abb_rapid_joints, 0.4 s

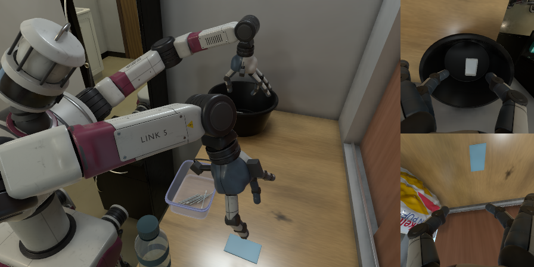R joints 161 4 62 70 -67 -74 -25, 754 -4 1013, 41 -5 -91, 12 99 0, 70, tips 0 -45 145, 23 102 129, 0 43 146, -23 101 131. L joints 158 65 72 71 -85 -110 6, 621 559 999, 0 7 -100, -100 -5 0, 72, tips 0 46 144, 23 -102 129, 0 -43 147, -23 -102 129. Torso joints 49. Camera 768 -352 1462, -26 76 -59, 94 33 0
T_ROB_R: MoveAbsJ [160.9,3.9,62.1,70.4,-66.8,-73.6,-24.6], vmax, fine, tool0;
T_ROB_R: g_MoveTo 70.4;
T_ROB_R: Set_thumb [0.0,-44.9,144.9];
T_ROB_R: Set_index [23.0,102.4,129.5];
T_ROB_R: Set_middle [0.0,43.3,146.2];
T_ROB_R: Set_ring [-23.0,100.9,130.8];
T_ROB_L: MoveAbsJ [158.4,64.9,71.8,70.9,-84.8,-110.5,6.4], vmax, fine, tool0;
T_ROB_L: g_MoveTo 71.6;
T_ROB_L: Set_thumb [0.0,45.8,144.5];
T_ROB_L: Set_index [23.0,-102.1,129.0];
T_ROB_L: Set_middle [0.0,-43.5,146.7];
T_ROB_L: Set_ring [-23.0,-102.3,129.1];
Set_torso [48.9];

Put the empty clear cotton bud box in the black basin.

Stop;
